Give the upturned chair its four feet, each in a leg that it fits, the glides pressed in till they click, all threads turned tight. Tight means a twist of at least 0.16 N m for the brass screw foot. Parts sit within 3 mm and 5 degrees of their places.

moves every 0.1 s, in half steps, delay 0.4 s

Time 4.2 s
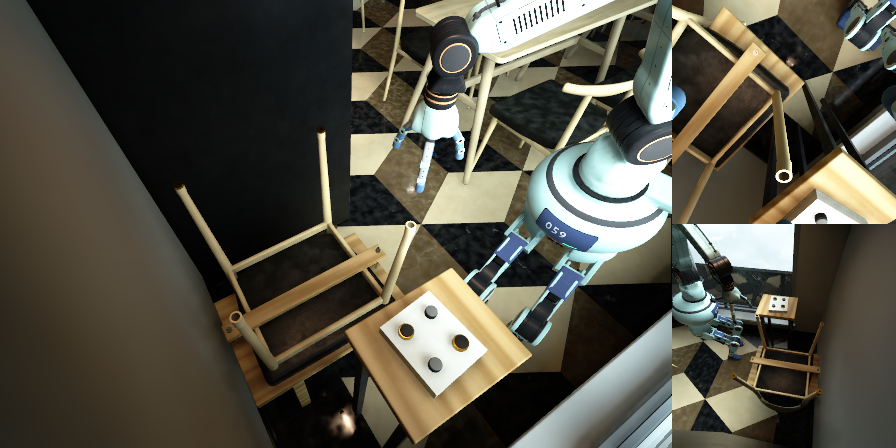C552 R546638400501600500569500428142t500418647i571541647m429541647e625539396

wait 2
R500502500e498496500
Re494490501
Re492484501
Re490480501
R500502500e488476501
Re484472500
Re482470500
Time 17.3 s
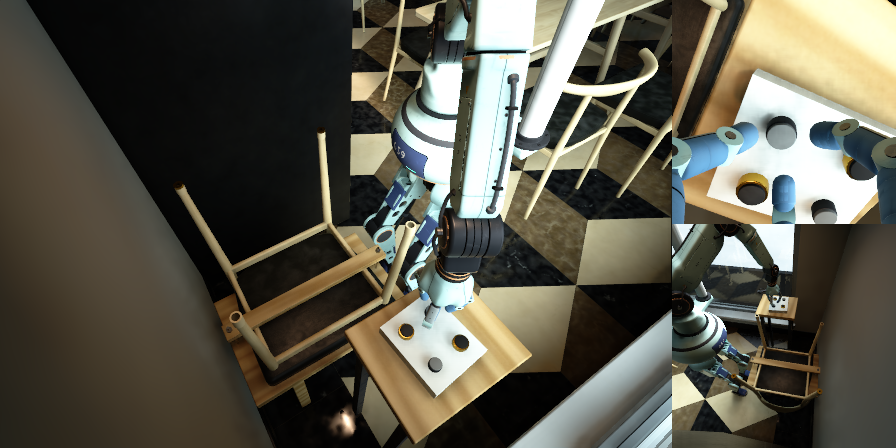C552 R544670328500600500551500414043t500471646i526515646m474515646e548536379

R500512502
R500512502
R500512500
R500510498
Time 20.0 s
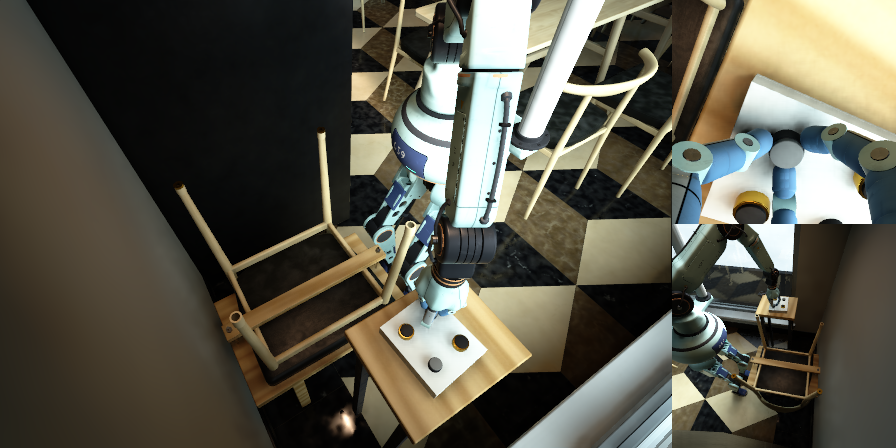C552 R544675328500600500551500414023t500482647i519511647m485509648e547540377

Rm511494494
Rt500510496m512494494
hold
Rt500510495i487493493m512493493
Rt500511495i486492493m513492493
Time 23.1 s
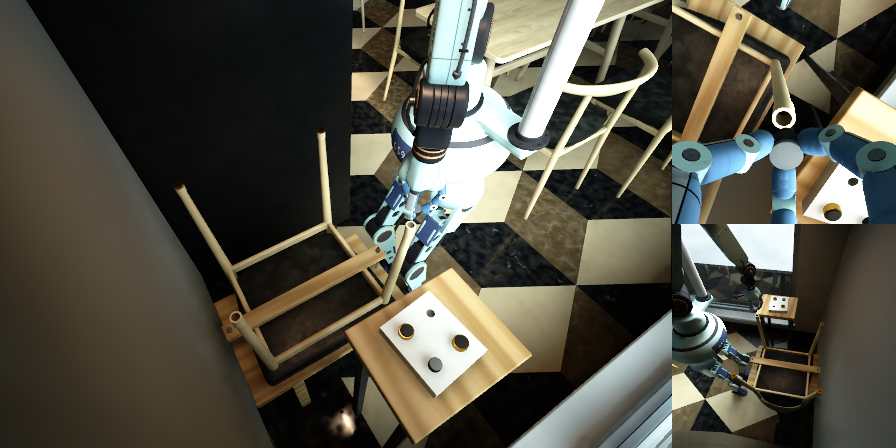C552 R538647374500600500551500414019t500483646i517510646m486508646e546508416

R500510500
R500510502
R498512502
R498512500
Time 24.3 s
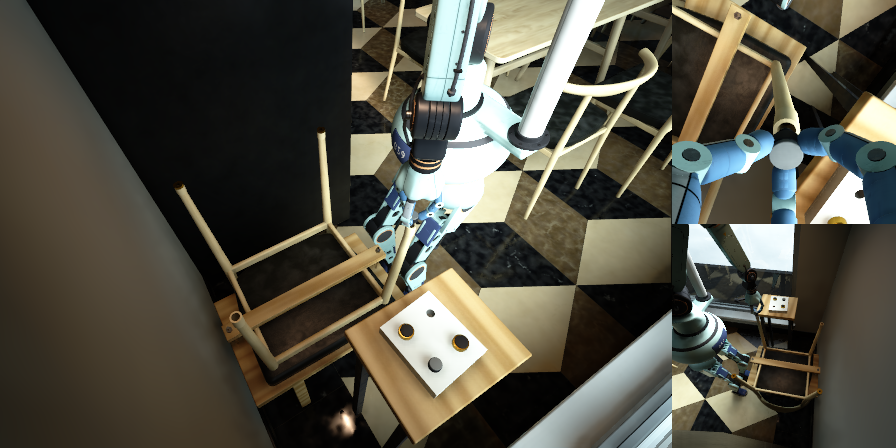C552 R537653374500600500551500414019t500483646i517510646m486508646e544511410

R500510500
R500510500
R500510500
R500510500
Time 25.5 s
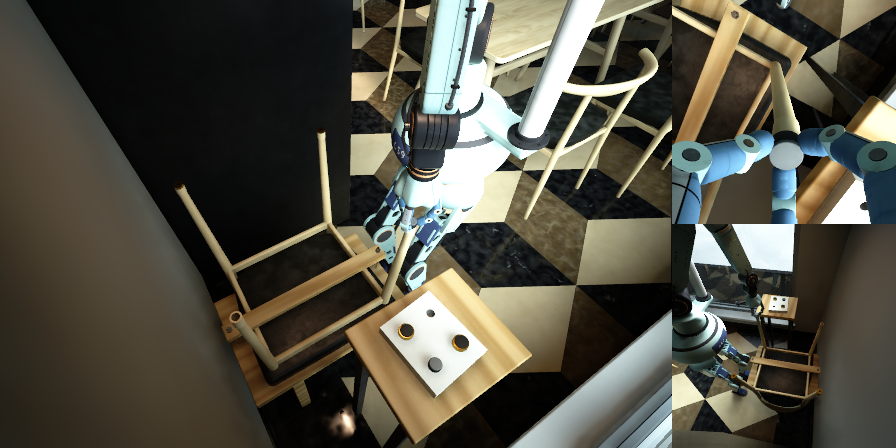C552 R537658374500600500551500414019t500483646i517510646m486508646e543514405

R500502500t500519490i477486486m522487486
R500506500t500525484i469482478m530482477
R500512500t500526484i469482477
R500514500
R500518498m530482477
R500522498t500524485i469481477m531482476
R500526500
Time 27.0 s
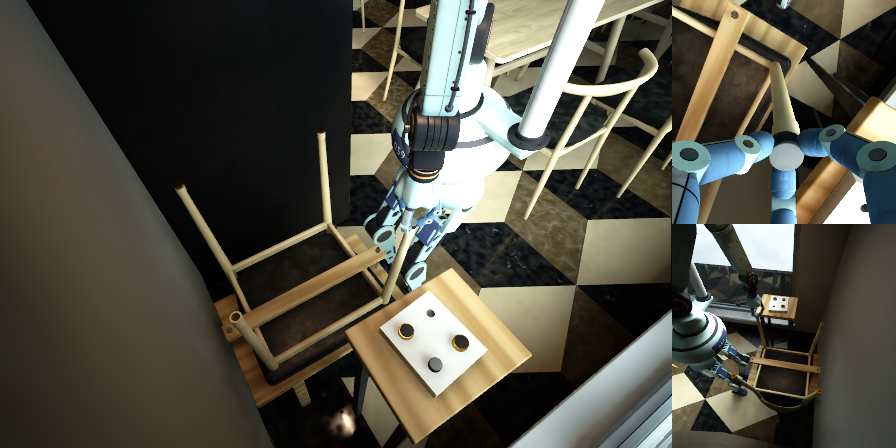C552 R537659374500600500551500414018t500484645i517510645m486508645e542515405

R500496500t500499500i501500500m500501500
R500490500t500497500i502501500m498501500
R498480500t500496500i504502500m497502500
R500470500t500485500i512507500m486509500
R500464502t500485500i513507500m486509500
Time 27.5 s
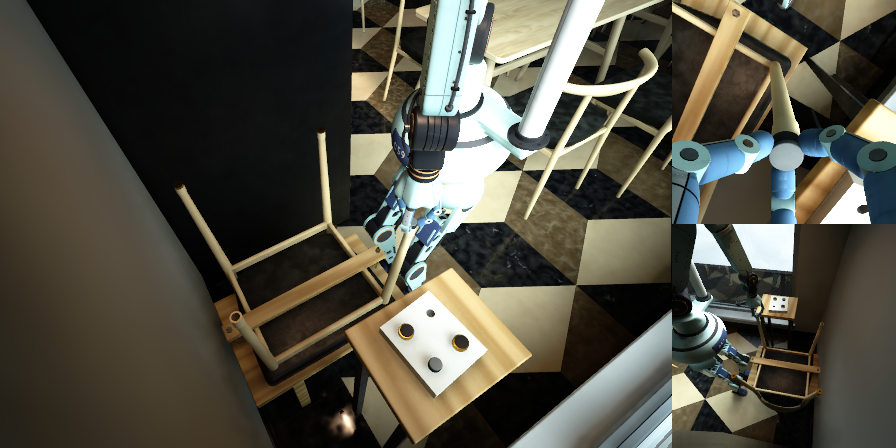C552 R537659374500600500553500415020t500483645i517510646m485508646e542515405

R500460496t500489500i509505500m489507500
R503464474t500496500
R503472448t500499501
R506488420t500499501
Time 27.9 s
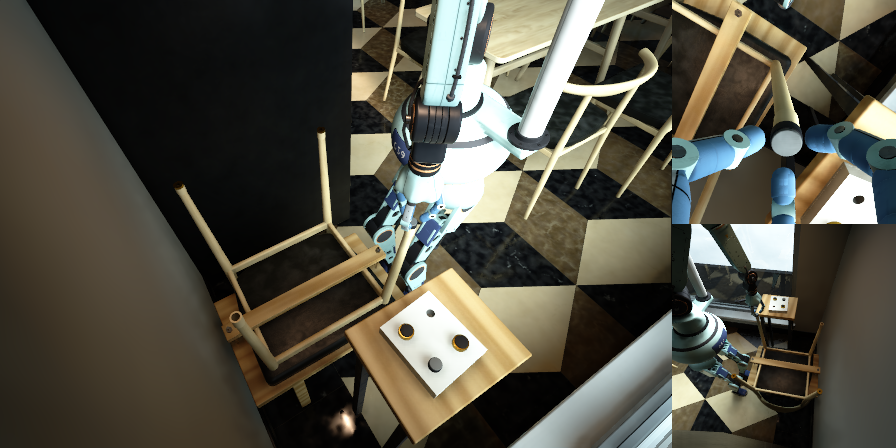C552 R537654374500600500554500416039t500472646i525515646m477513646e544512409

R506502398
R507514386
R508520380
R508526380
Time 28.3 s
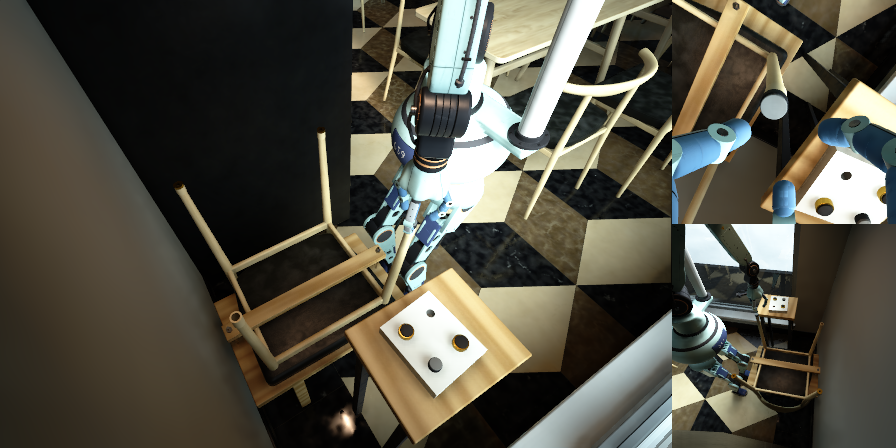C552 R537647367500600500554500416055t500465646i531518646m470517646e546510413

R508530380
R508534384
R507536388
R506538398
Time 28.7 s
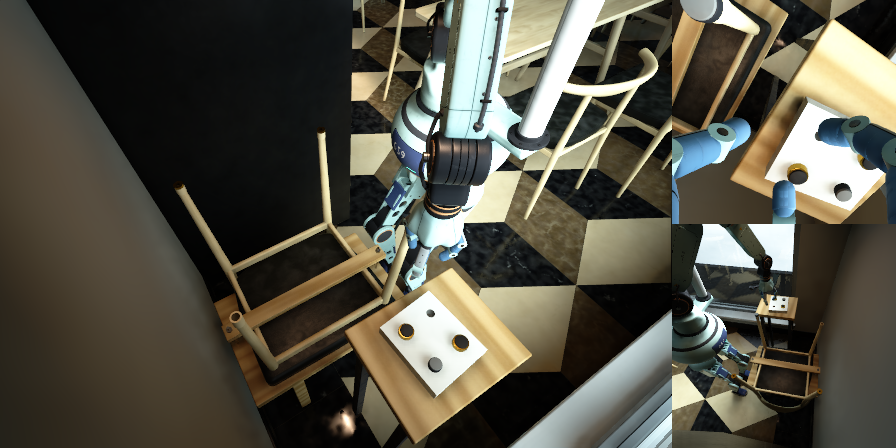C552 R539650342500600501554501416055t500464647i531518646m469518646e546518398

R505538412
R503536430
R503534446
R501530466
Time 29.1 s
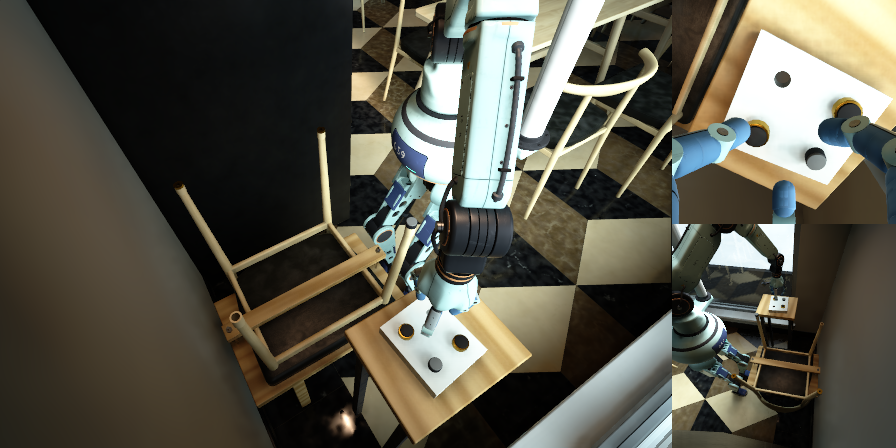C552 R540658318500600501554501416055t500464647i531518646m469518646e547533382

R500524480
R499514492
hold
R500500500
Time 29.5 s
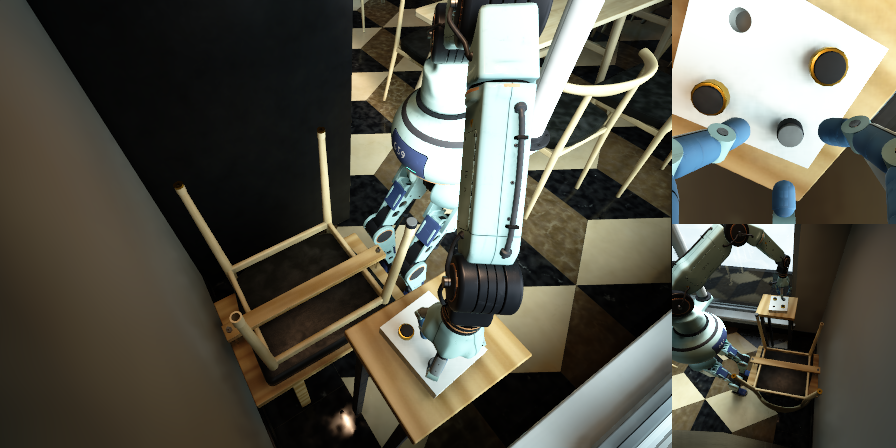C552 R541665304500600501554501416055t500464647i531518646m469518646e548547372

hold
Rt500505500i497498500m504498500
R500508500
R502518500t500505500i497498501
R502524498t500505500i497498501m504498501
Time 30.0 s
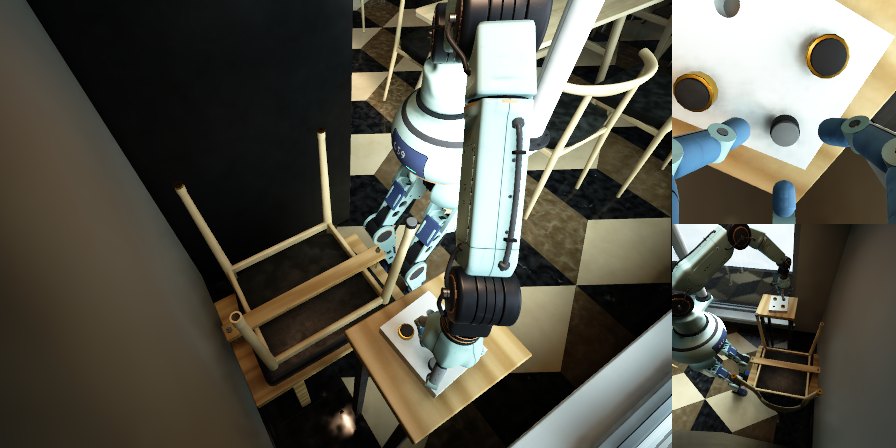C552 R541668302500600500554500416055t500464647i531518646m469518646e548551370

R500526498t500505500i496498500m504498500
R500524500t500505500i495497500m504497500
R500518500t500505500i495497500m505497500
R500508500t500505500i496497500
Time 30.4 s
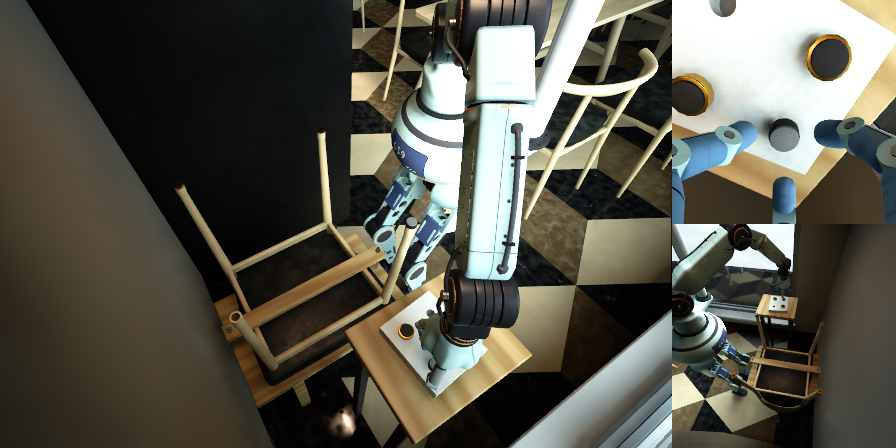C552 R541670302500600500554500416046t500470647i528516647m473516646e548552369

Rt500505500i495497500m504498500
Rt500505500i495497500m505497500
Rt500505500i495497500m505497500
Rt500505500i495497500m505497500
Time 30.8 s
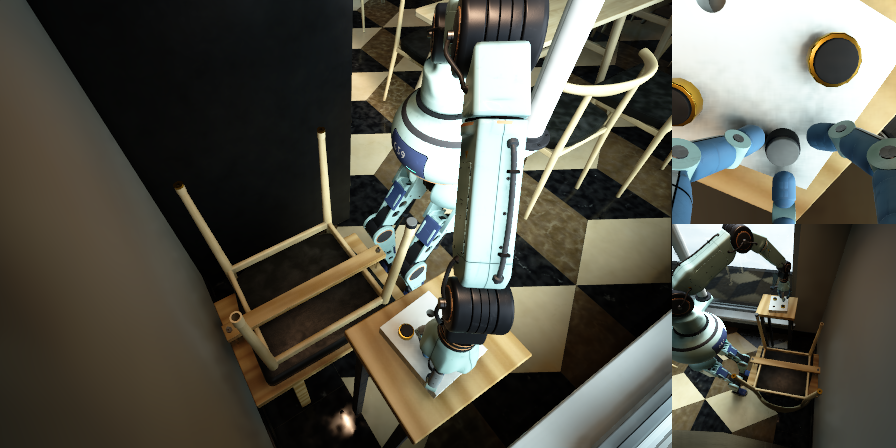C552 R541675302500600500554500416034t500476647i523513647m478513647e548555368

Rt500500499i498499500m505497500
Rt500504498i496498498m504498498
Rt500509496i490494494m510494494
R500502500t500513494i485491491m514492491
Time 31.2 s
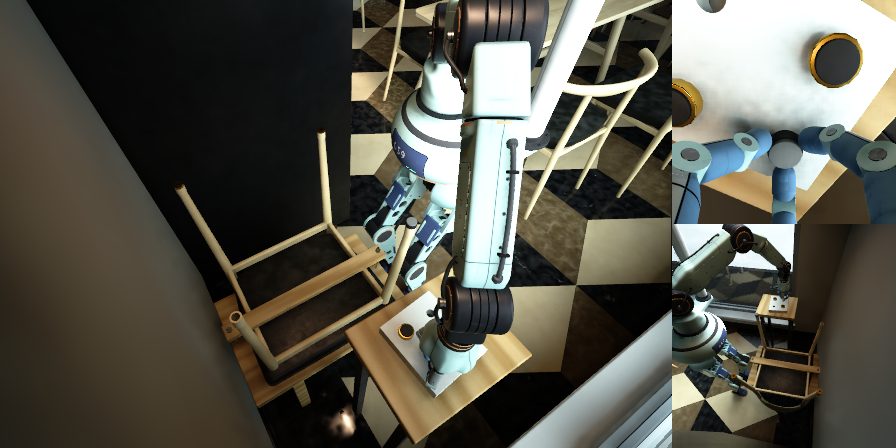C552 R541675302500600500554500416023t500481647i518510647m483510647e548555368

Rt500510496i488493494m511494494
hold
hold
hold
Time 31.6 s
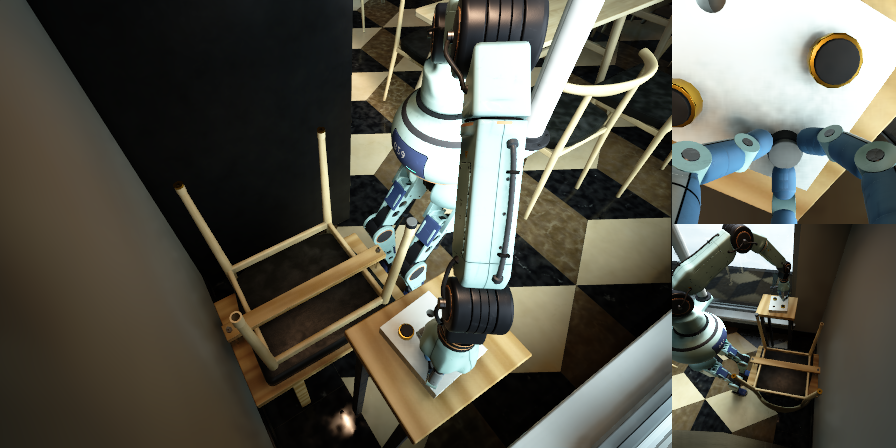C552 R541675302500600500554500416020t500482647i516509646m485509647e548555368

R500496500t500511495i488493494m512493494
R500488500
R500480500
R500472500
R500464500
R496458502
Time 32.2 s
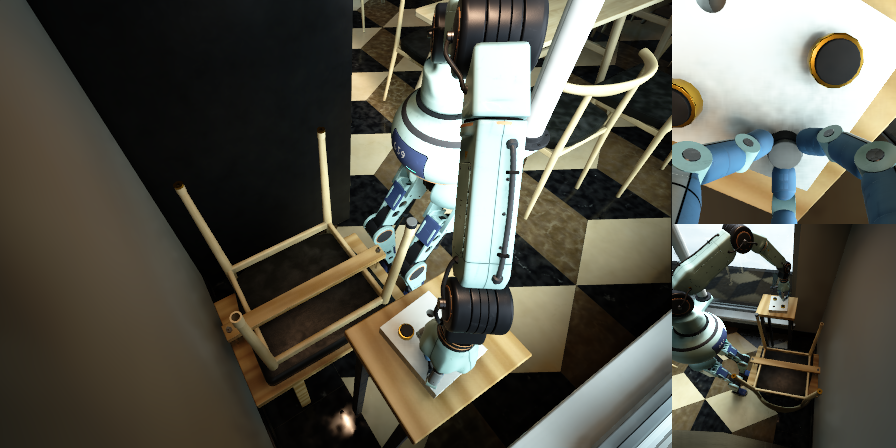C552 R541675302500600500554500416020t500483647i516509646m485509646e548555368

R475454506
R449454509
R420456516
R396458520
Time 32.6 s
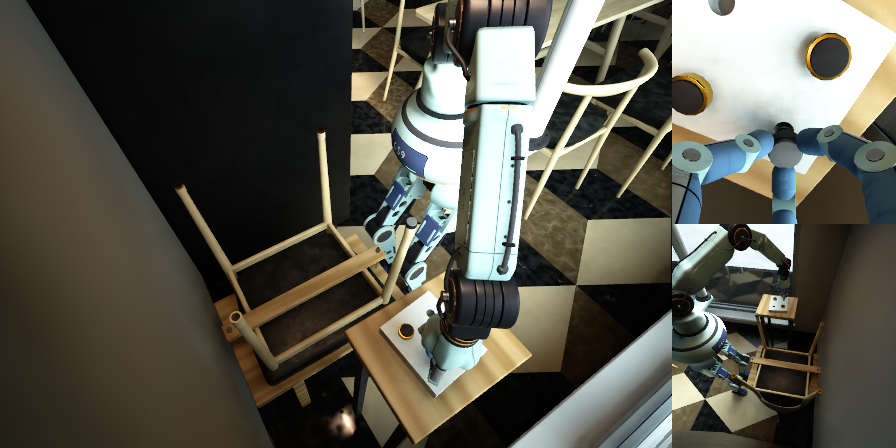C552 R541669302500600500554500416020t500483646i516509646m485509646e548551369

R381462522
R375464524
R373468523500500500500
R371472525
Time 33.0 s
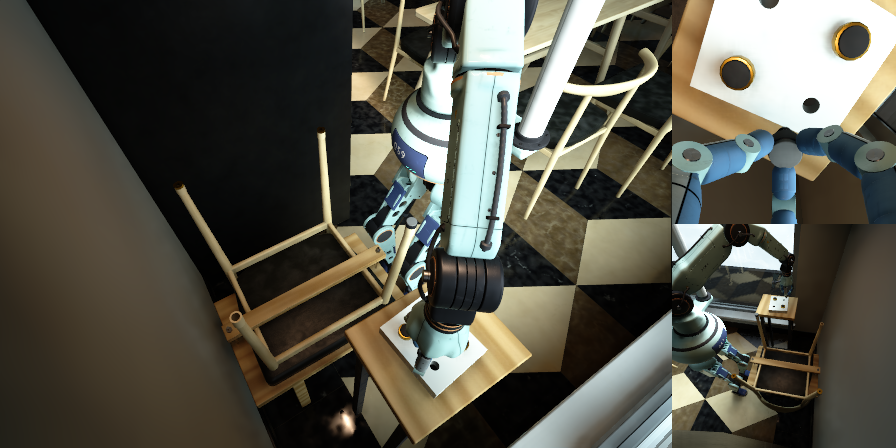C552 R531659304500600500554500416020t500483646i516509646m485509646e544546374

R369474525
R371476525
R371480523i487492493m513492493
R373484523i488492494m512493494
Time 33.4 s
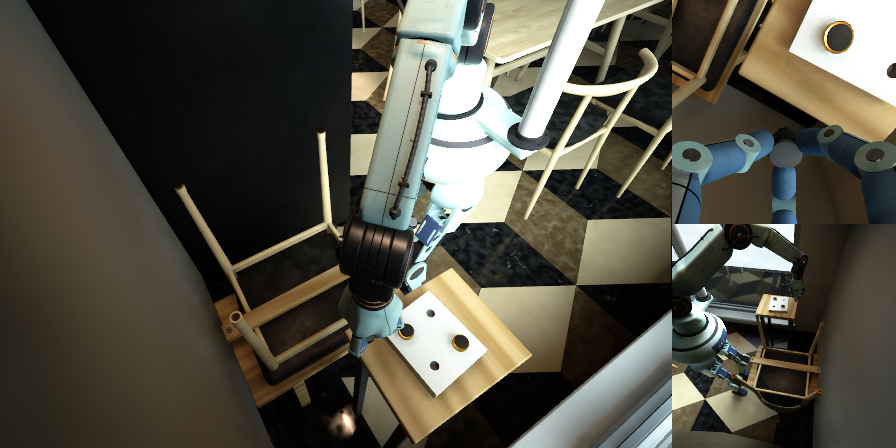C552 R505651309500600500554500416020t500483646i516509646m485509646e531544379

R381488522t500512495i486491493m514492493
R396494520t500511495i487492493m513492493
R412500517t500512494i485491492m514491492
R428506515t500513494i483490491m516490491
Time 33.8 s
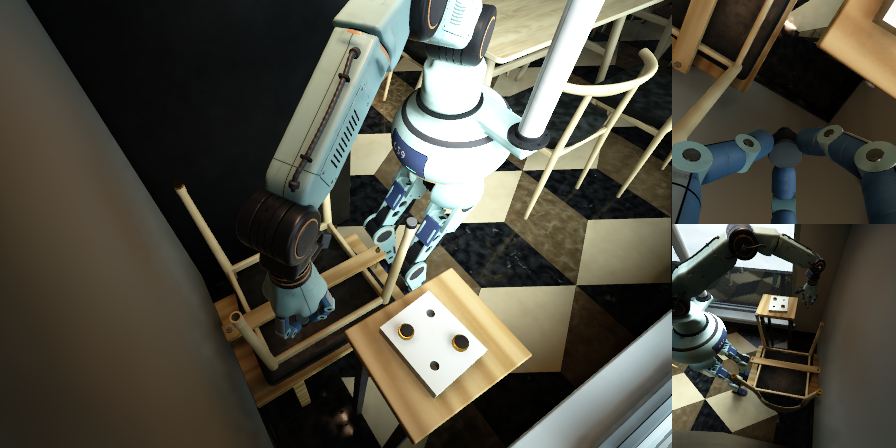C552 R477646314501600500554499416020t500483646i516509646m485509646e519549383

R453512507t500512495i485491492m514491492
R472516503t500510496i488493494m512493494
R486512503
hold
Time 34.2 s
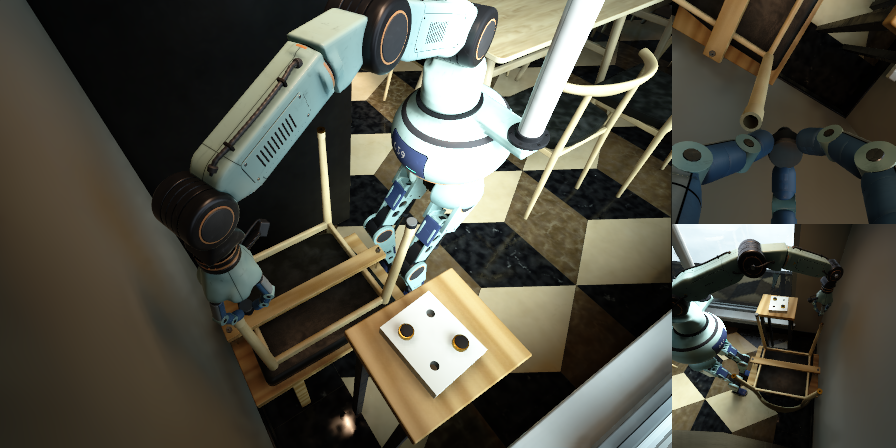C552 R454644319501600500554500416020t500483646i516509646m485509646e507562384

hold
hold
R500502498
R502508500
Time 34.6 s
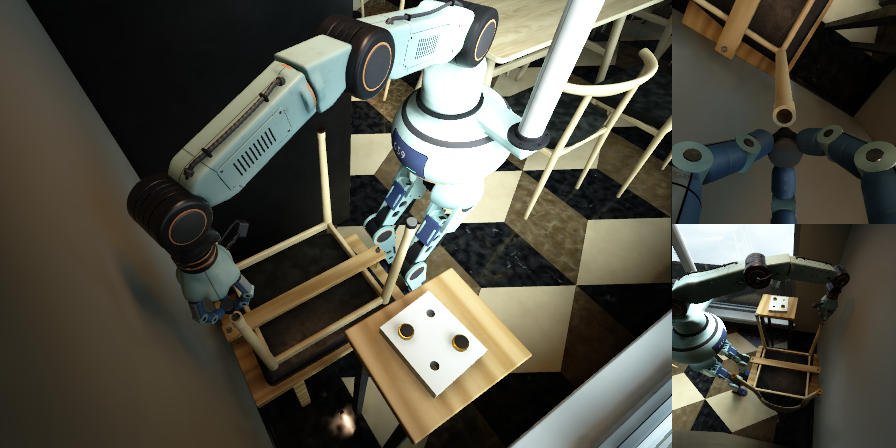C552 R446647320501600500553500416020t500483647i516509646m485509646e504570384

R502512500
R502510500
R502510500
R500510502
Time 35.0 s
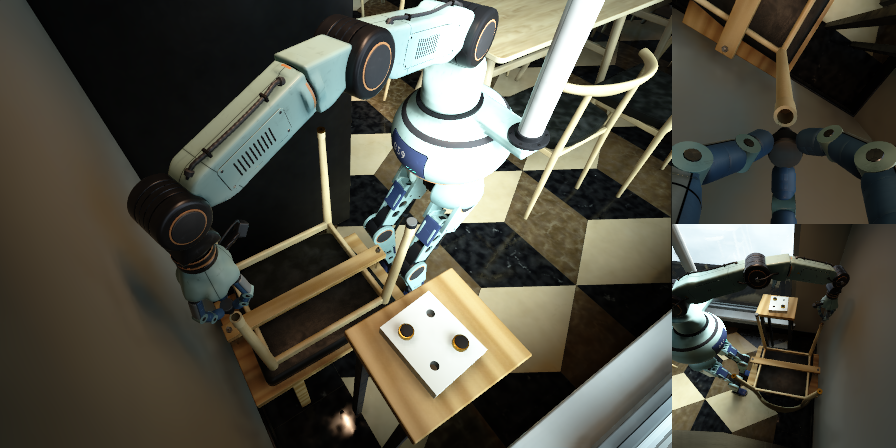C552 R446647320500600500553500416020t500483647i516509646m485509646e504570384

R500512502
R500512500
R502510500
R502510500
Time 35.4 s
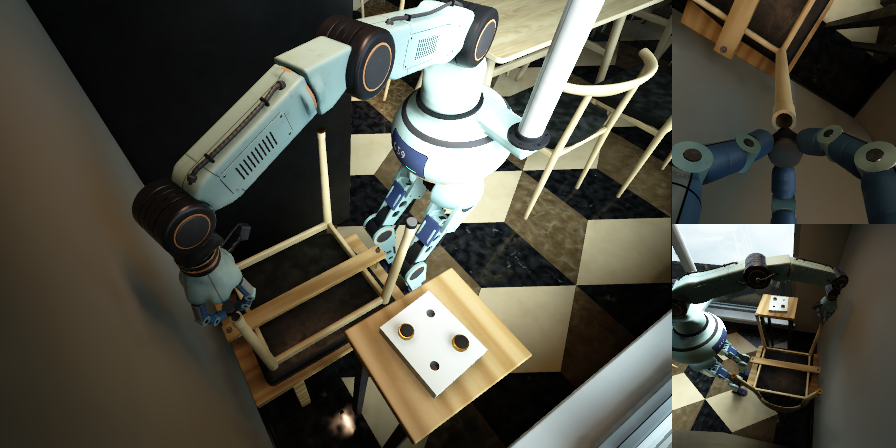C552 R447649320500600500554500416020t500483647i516509646m485509646e504570384

R500510500
R500512500
R500512500
R500512500
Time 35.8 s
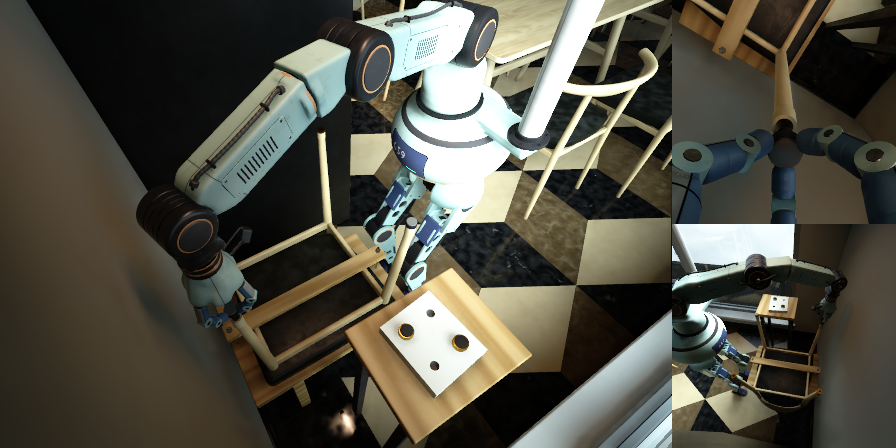C552 R447652321500600500553500416020t500483647i516509646m485509646e503571384

R500512500
R500510500
R500510500
R500512500
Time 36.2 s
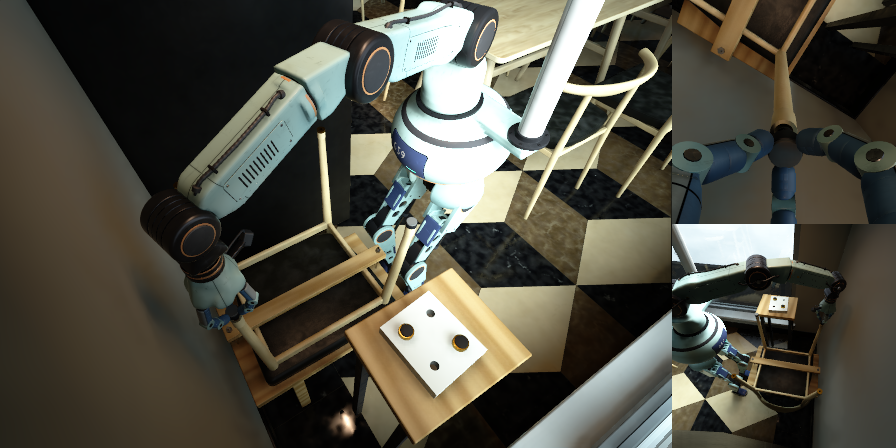C552 R447654321500600500554500416020t500483647i516509646m485509646e503572384

R500512500
R500510500
R500510500
R500512498t500511495i488492494m513493493
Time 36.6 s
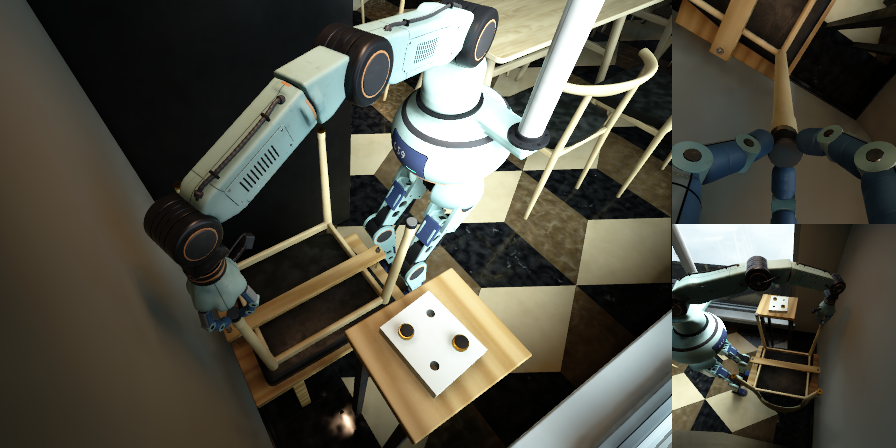C552 R447657321500600500554500416020t500483647i516509646m485509646e503573384

R500500500t500513493i485490491m516491491
Rt500514493i484490491m516491491
hold
hold
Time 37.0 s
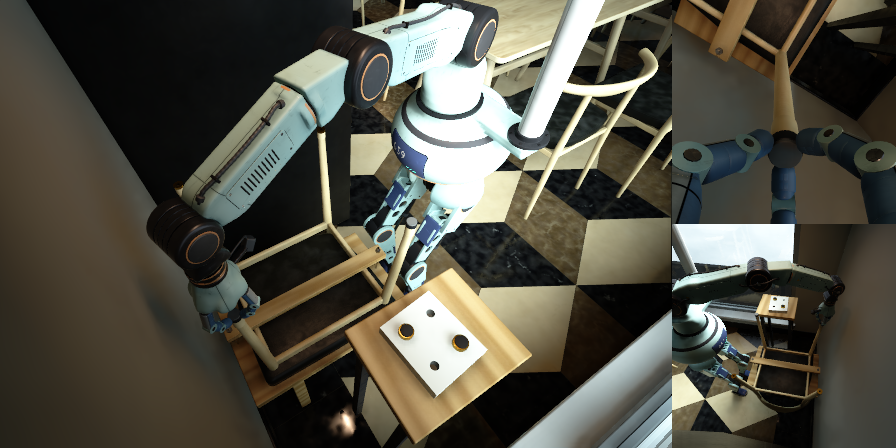C552 R447658321500600500553500416020t500483647i516509646m485509646e503574384

hold
hold
Rt500515493i483490490m517490490
R500506498t500519490i478487486m522487486
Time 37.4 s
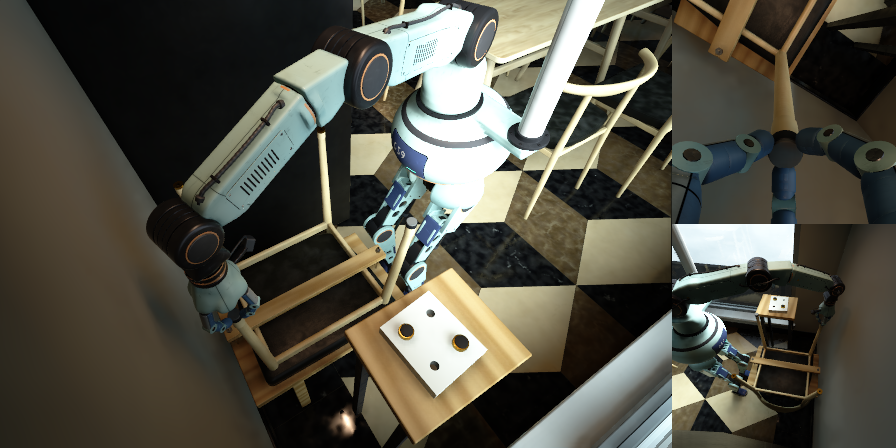C552 R447658321500600500553500416019t500483646i516509646m485509646e503574384

R500510498i477486485m523487485
R500514498t500521489i475486484m524486484
R500518500t500523487i473484481m527485481
R500522500t500526485i470483478m529483478
R500526498t500526484i469482477m531482477
R502530498i468482476
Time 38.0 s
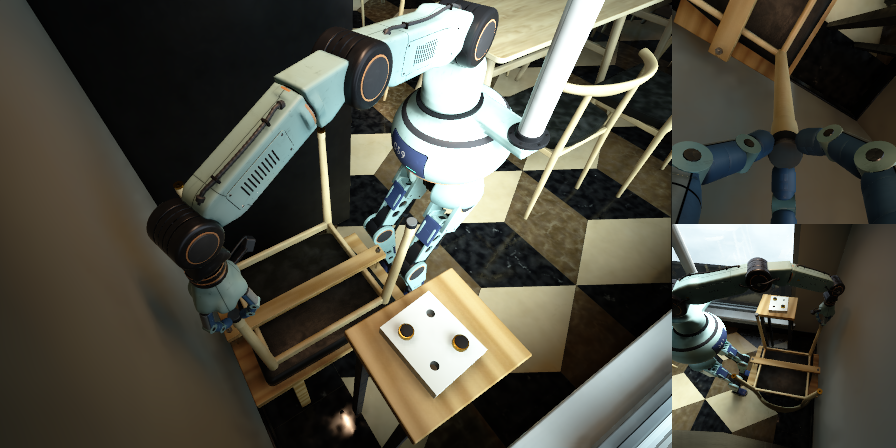C552 R447659321500600500553500416019t500483646i516509646m485508646e503575384

R502534498
R500540498
R500542498
R498502498
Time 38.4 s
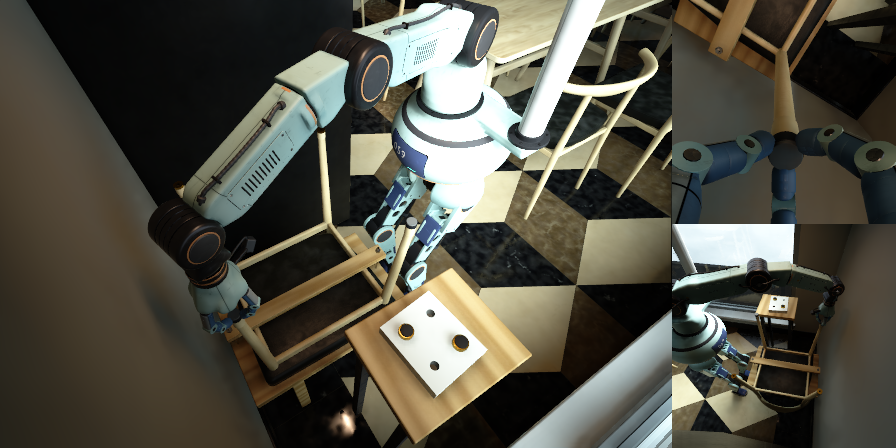C552 R447659321500600499554500416018t500484646i516509645m486508645e503575384

R500502498
R500506496500500500500
R500506498
hold
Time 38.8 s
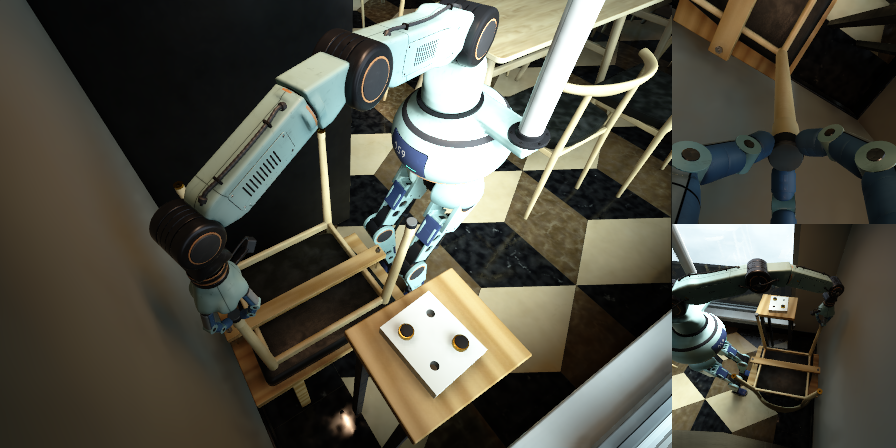C552 R447659321499600499554500416018t500484645i516509645m486508645e503576383

hold
R502506498500496500500t500516492i479488488m520489488
R502504498500492500500t500503499i496498499m504498499
R502500498t500498500i501501500m499501500
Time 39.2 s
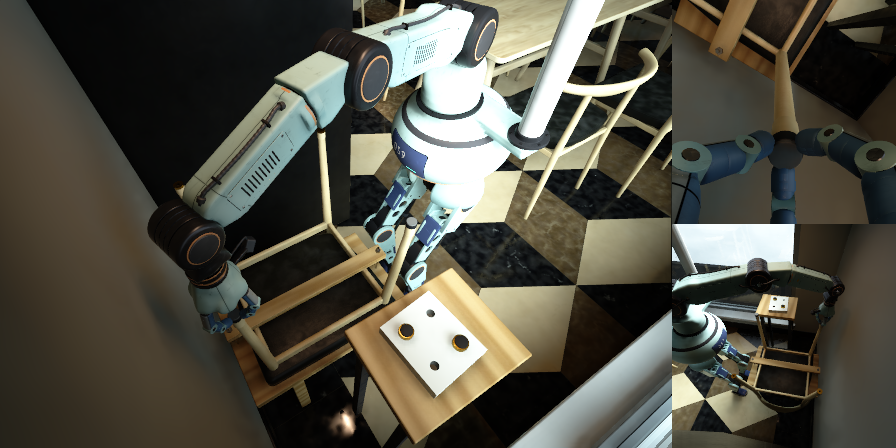C552 R447659321500600500554500416018t500484645i516509645m486508645e503575384

R500494498t500497500i503502500m498502500
R500484500t500493500i507504500m493505500
R500472500t500483500i515509500m485510500
R500462500t500485500i511507500m487508500
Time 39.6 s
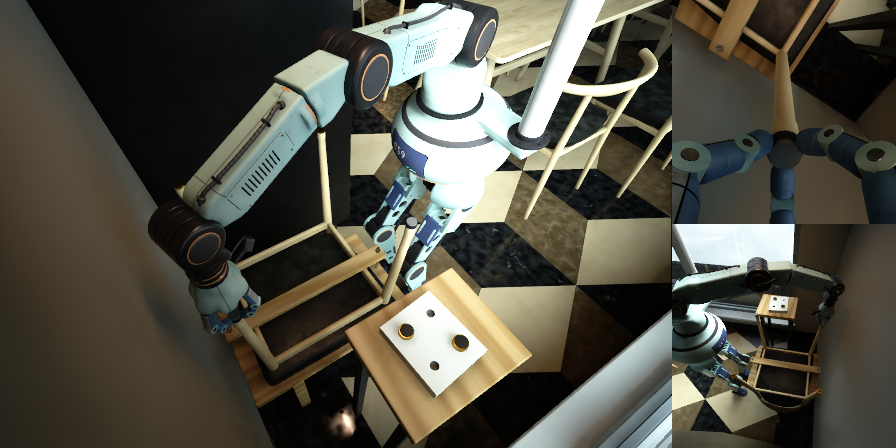C552 R447659321500600500556500417020t500482646i517509646m484508646e503574384

R504460500t500491500i507504500m492505500
R526464501500508498500t500498500
R552472499500520498500
R579486498500528500500
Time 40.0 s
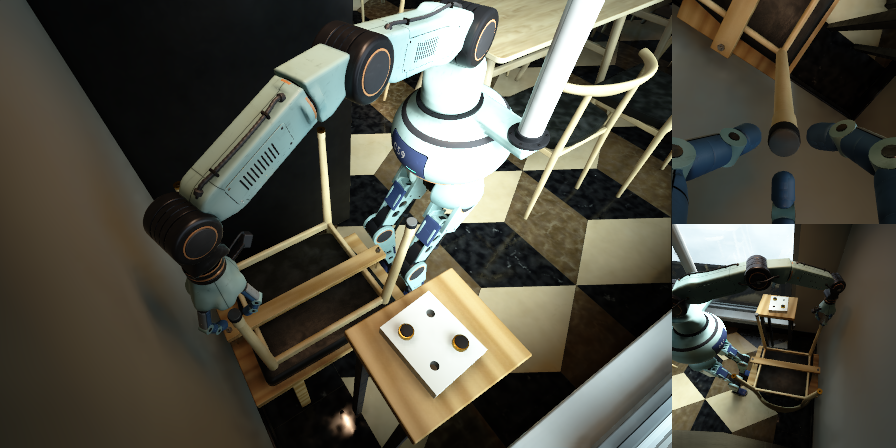C552 R447654321500600500556500417045t500469647i527515646m474514646e503572384

R597500496500530500500
R607508497500534500500
R615514498500538498500
R617520496500540498500
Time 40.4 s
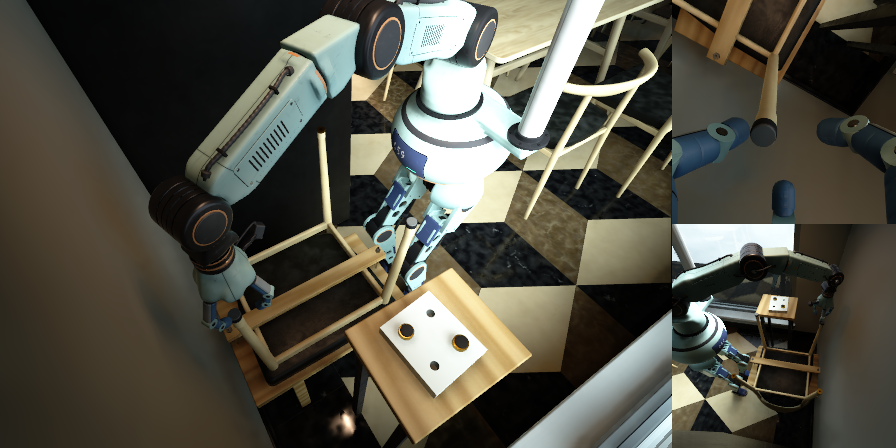C552 R455648320500600500548499412055t500464646i530517646m469517646e507562385

R617524496500540498500
R619526496500542498500
R617526498500542498500
R613530497500542498500
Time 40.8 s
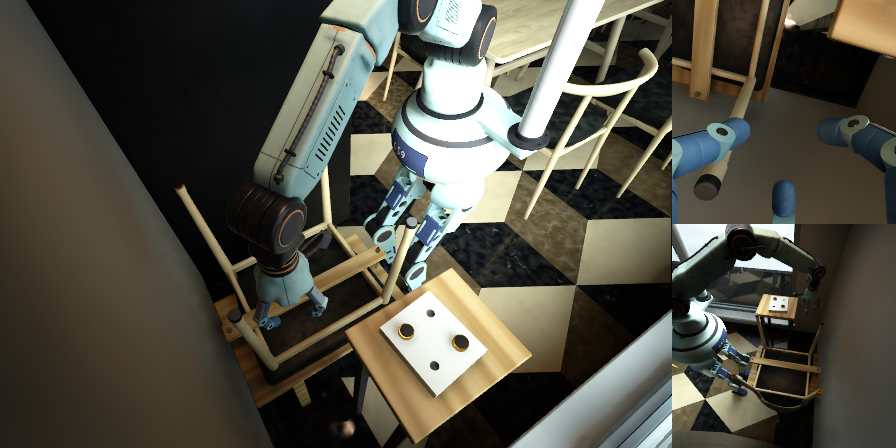C552 R478650320500600499523499403055t500464646i530517646m469517646e517547385

R607532495500540498500
R597534496500536498500
R585534498500534498500
R566532499500530498500
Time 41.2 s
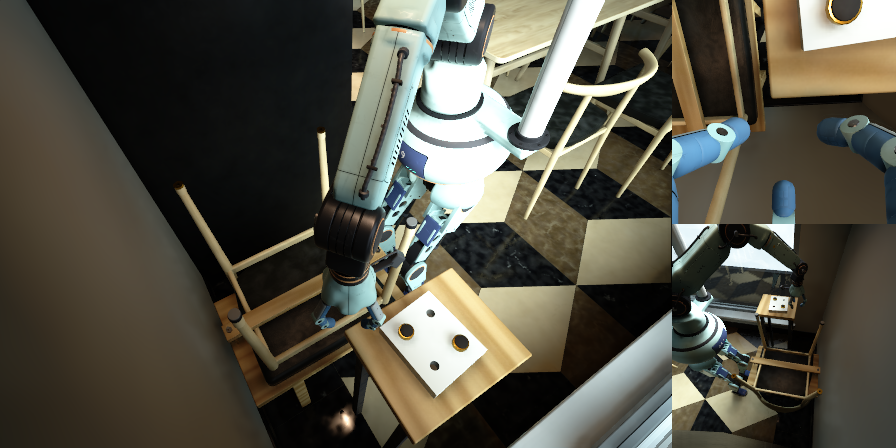C552 R504655319500600499493499400055t500464646i530517646m469517646e529540383

R552530499500526498500
R532526499500514500500
R518522498500506500500
R508514499
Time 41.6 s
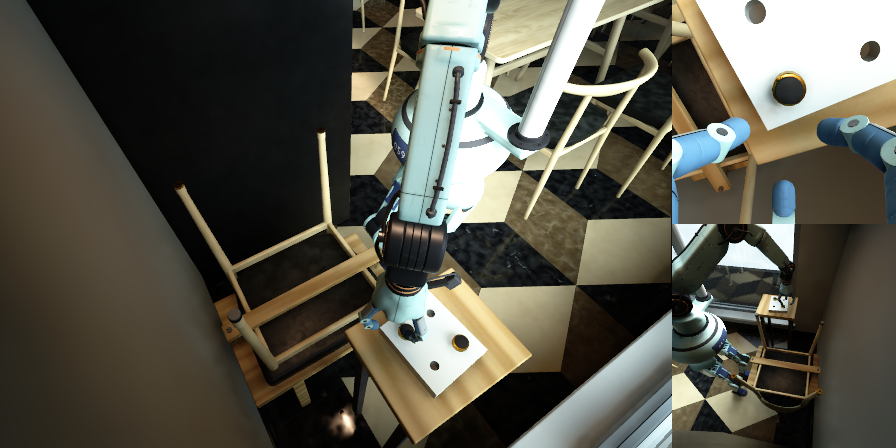C552 R524663318500600500466500406055t500464646i530517646m469517646e538539380

hold
hold
hold
R498514504t500505500i496498500m504498500
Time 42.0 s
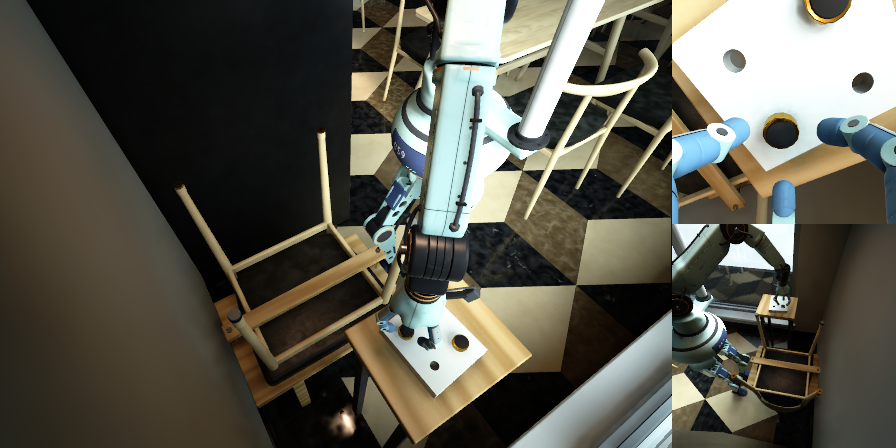C552 R530668318500600500457500410055t500464646i530517646m469517646e541542377

R497530506
R498534504t500505500
R500528502t500505500i497498500m504498500
R500514500t500505500i497498500
Rt500505500i497498500m503498500
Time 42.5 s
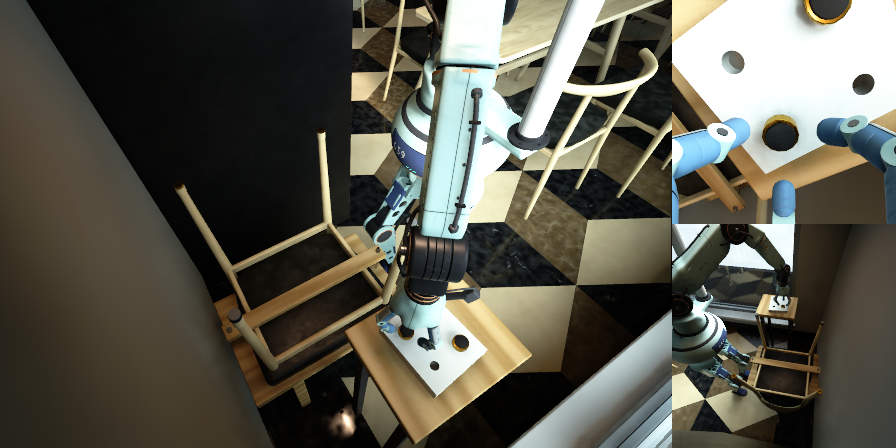C552 R530669318500600500457500410053t500465646i530517646m470517646e541543376

R500500500t500505500i497498500m503498500
Rt500505500i497498500m503498500
Rt500505500i497498500m504498500
Rt500505500i497498500
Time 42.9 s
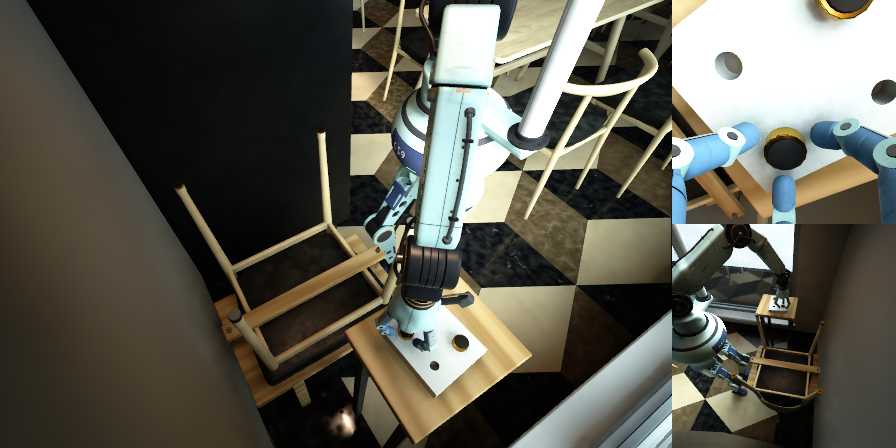C552 R530675319500600500457500410041t500472646i525514646m475514646e540546375

Rt500505500i497499500m504498500
Rt500499500i499500500
Rt500502499i498499499
Rt500507496i491495496m508495496
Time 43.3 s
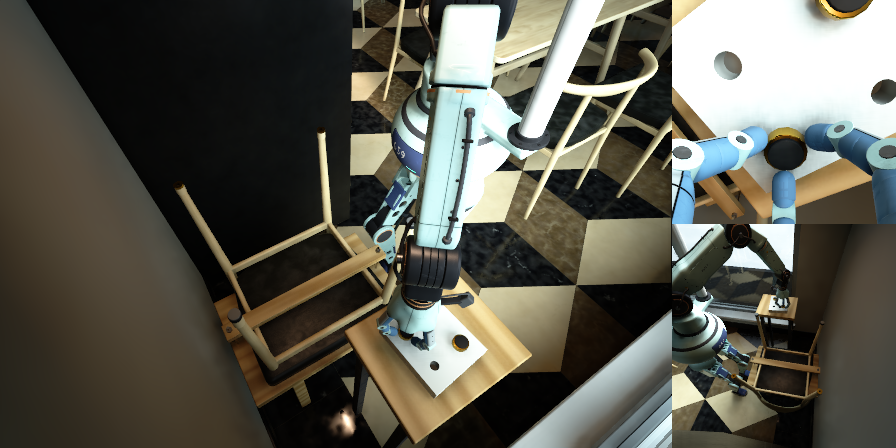C552 R530675319500600500457500410032t500479646i522512646m478512646e540546375

Rt500511496i488493495m511494495
Rt500509496
Rm510494495
hold
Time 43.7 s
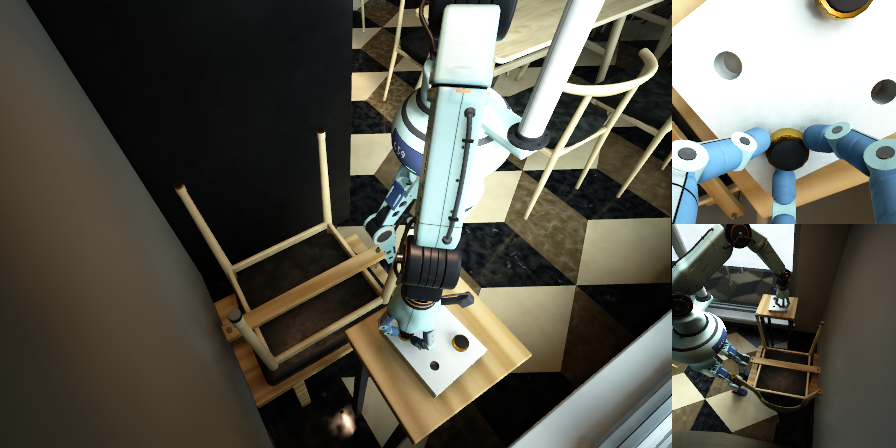C552 R530675319500600500457500410028t500480647i521512646m480511647e540546375

Rm511494495
R500496500i489493495
R500490500
R500480500
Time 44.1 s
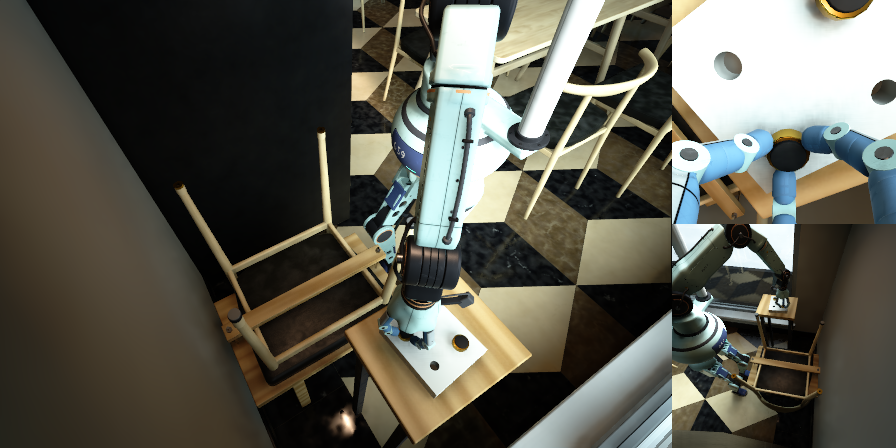C552 R530675319500600500457500410026t500482646i520511646m481511646e540546374

R500472500
R500464500
R498458504500498500500
R482456520500490500500
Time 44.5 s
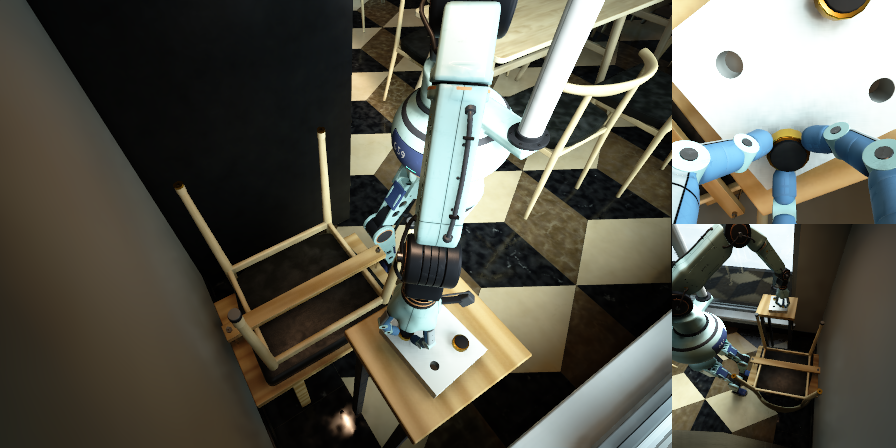C552 R530673319500600500457500410026t500482646i520511646m481511646e540545375

R464458541500484500500
R445460565500478500500
R433464582502474500500
R428470597502470500500t500509496i487493494m512493494
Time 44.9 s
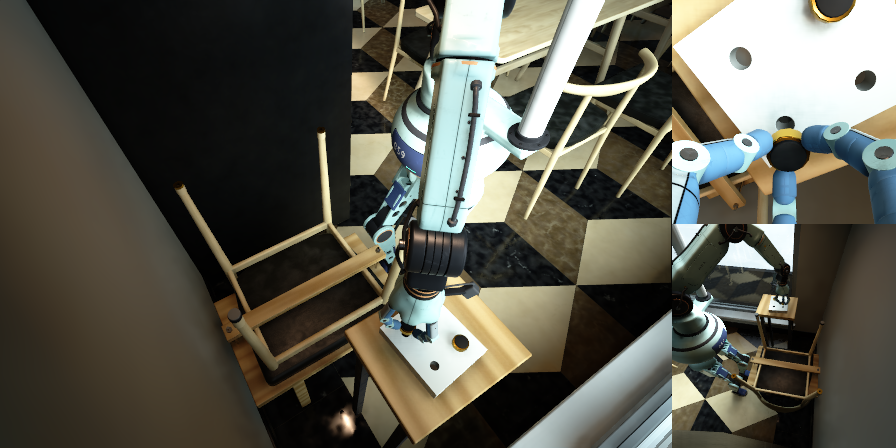C552 R529665319500600499459499409026t500482646i520511646m481511646e541540378

R429472607502468500500t500511495i486492493m514492493
R435474610502466500500t500512495i484491492m515491492
R438476612502464502500t500512494i483490491m516490491
R442480619502462502500
